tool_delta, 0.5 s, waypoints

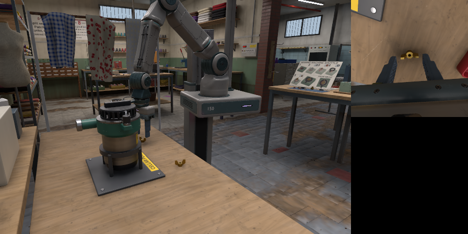R -144 314 886, -1 100 1, -80 -1 60, 48. Base. Camera 355, 0 27 96, 100 1 0

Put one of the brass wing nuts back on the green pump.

R500500518500500500500 B501500500
